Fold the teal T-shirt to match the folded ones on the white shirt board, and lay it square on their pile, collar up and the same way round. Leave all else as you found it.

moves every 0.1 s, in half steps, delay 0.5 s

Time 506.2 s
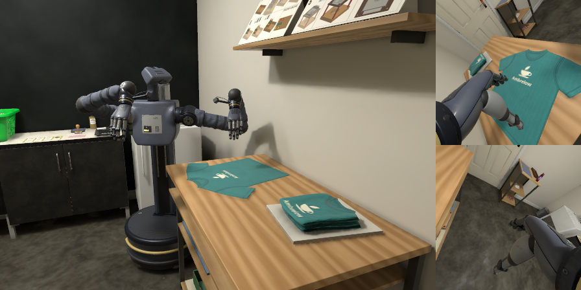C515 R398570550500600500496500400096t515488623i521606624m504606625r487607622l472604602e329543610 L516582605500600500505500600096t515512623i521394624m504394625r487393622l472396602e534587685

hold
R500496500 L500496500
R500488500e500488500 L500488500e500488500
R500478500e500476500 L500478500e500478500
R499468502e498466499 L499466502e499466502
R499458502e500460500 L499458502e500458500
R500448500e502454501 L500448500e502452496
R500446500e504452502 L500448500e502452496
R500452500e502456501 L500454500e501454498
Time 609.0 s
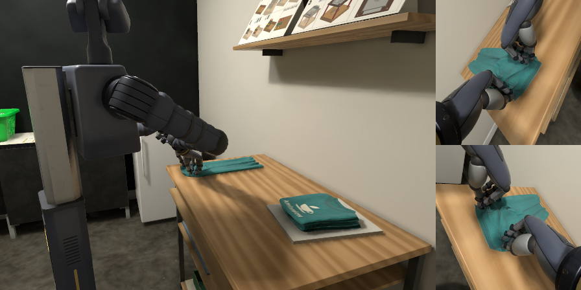C515 R465621571501600502562498579000t516541625i523555626m504556626r487548621l472550609e495561484 L452620598502600500402502522000t513452622i522453624m505446626r488453621l472451609e353573584

hold
R499498497 L500494500
R499490497 L500484500
R500480500 L500476500
R500472500 L500472500
R500468500 L500468500
R500466500 L500466500
R500466500 L500464500
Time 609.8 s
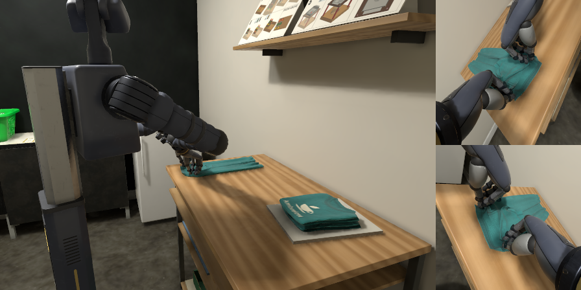C515 R465621571501600501562498579000t515541625i521555626m505556626r487548621l472550609e495561484 L452619598502600500402502522000t513452622i522453624m505446626r488453621l472451609e352572584

R500466500 L500464500
R498468499 L500468500
R500472500e502494501 L500470500
R500476500 L500474500
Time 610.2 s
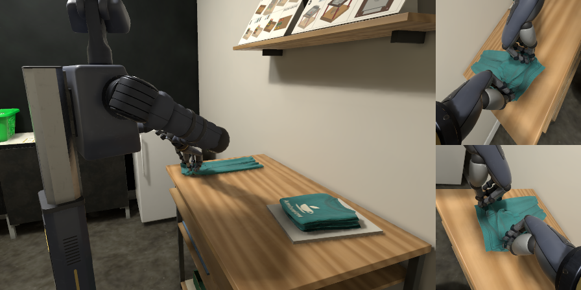C515 R465614571501600502562498579000t515541625i521555626m505556626r487548621l472550609e497558485 L452612599502600500402502522000t513452622i522453624m505446626r488453621l472451609e352570586

R498482499 L500480500e504500502
R500488500 L501490498
L501496498
hold
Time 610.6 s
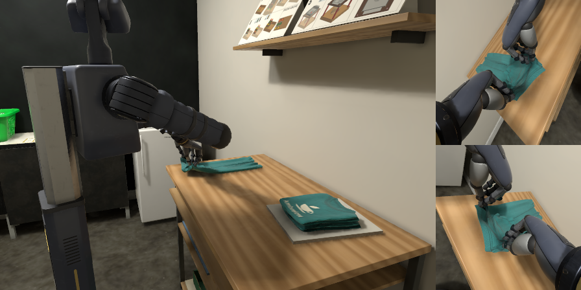C515 R465608571501600502562498579000t515541625i521555626m505556626r487548621l472550609e498555485 L452606598502600500402502522000t513452622i522453624m505446626r488453621l472451609e352567588

hold
hold
hold
R500494500 L500494500
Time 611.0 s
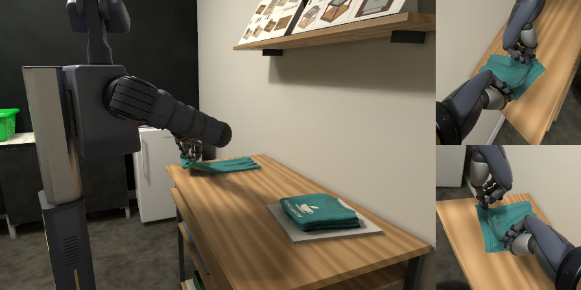C515 R465604571501600501562498578000t515541625i521555626m505556626r487548621l472550609e498554486 L452602598502600500402502522000t513452622i522453624m505446626r488453621l472451609e353567588

R501486498 L500486500
R499480497 L500480500
R499478497 L501476498499500502500
R501476498499500502500 L503474499
R501474498 L503474499
R501472498 L503472499
R498468499e508474506 L503468499
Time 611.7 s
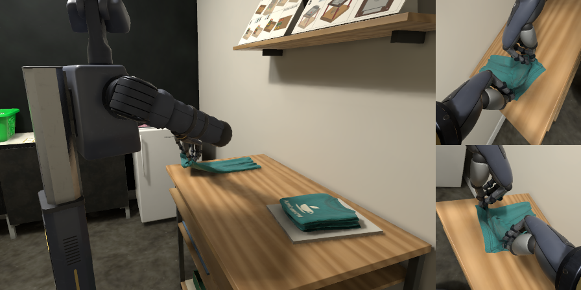C515 R465603571501600501562498579000t515541625i521555626m505556626r487548621l472550609e499553486 L452601599502600500402502522000t513452622i522453624m505446626r488453621l472451609e353566589

R498466499e511460509 L501466498499500502500
R499466497499500502500e510464507 L501464498
R501468498 L501466498
R501466498 L503464499
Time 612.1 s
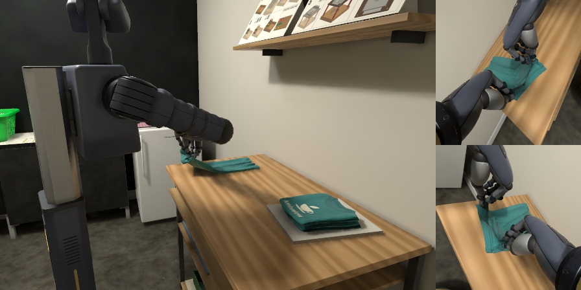C515 R465597570500600501562499579000t515541625i521555626m505556626r487548621l472550609e500550486 L452595598501600499402501522000t513452622i522453624m505446626r488453621l472451609e354565591

R499466497e509468504 L503464499499500502500
R499466497499500502500e510456507 L503464499
R501468498 L501468498
R501468498 L501468498
